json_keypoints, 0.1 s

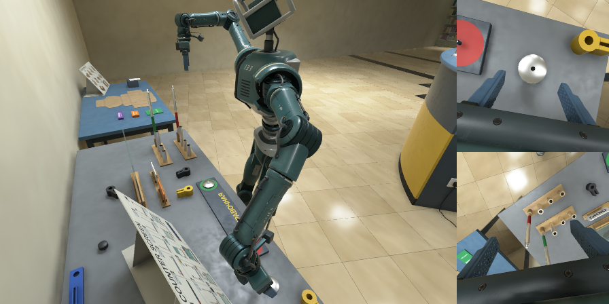R 382 -292 478, 0 0 -100, 0 100 0, 110. L 167 638 65, -41 -16 -90, -35 94 0, 82. Base. Camera 308 999 721, -10 -85 -52, -99 11 0
{"right": {"points": [381.7, -291.9, 597.5, 381.7, -356.8, 477.5, 381.7, -226.8, 477.6]}, "left": {"points": [217.1, 656.3, 173.0, 149.6, 685.3, 65.3, 185.2, 590.0, 65.4]}, "base": [0.0, 0.0, 0.000]}

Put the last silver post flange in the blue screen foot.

{"right": {"points": [382.0, -291.5, 597.6, 382.0, -356.5, 477.5, 382.0, -226.5, 477.6]}, "left": {"points": [202.9, 652.1, 139.9, 135.5, 680.9, 32.2, 171.0, 585.6, 32.5]}, "base": [0.0, 0.3, 0.000]}
